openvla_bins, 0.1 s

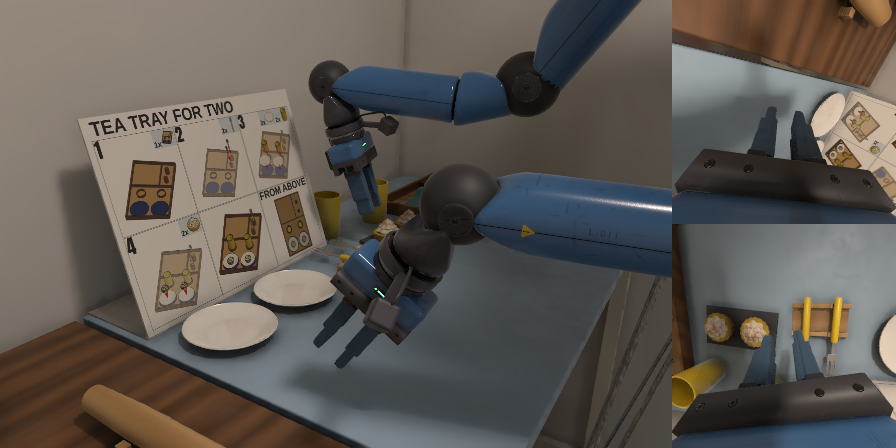R 60 -36 1056, 31 91 27, -39 38 -84, 26. L 1 135 655, -51 69 52, -73 -67 17, 22. Base. Camera 411, 0 -94 -33

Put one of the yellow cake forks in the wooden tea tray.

126 136 121 123 139 132 70 128 128 128 128 128 128 60 128 128 128
